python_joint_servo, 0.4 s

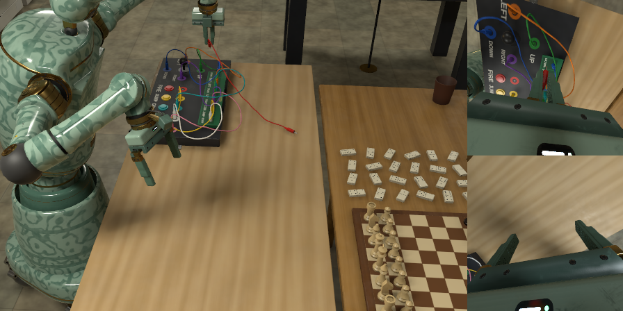R joints 137 82 -90 115 -136 127 -172, 489 -444 992, 32 -13 -94, -38 -92 -1, 110. L joints 130 63 -97 103 145 -128 -4, 525 361 942, 1 7 -100, 100 0 1, 10. Torso joints 156. Base. Camera 716 -1503 1840, -4 80 -60, 100 6 1
right.servo_j([2.385, 1.437, -1.576, 2.001, -2.379, 2.219, -3.003])
right.gripper.move(0.110)
left.servo_j([2.271, 1.097, -1.688, 1.790, 2.529, -2.243, -0.076])
left.gripper.move(0.010)
torso.move(0.156)
base.move(0.000, 0.000, 0.000)

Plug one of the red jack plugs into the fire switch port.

left.servo_j([2.160, 1.297, -1.562, 2.037, 2.585, -1.899, -0.183])
left.gripper.move(0.000)
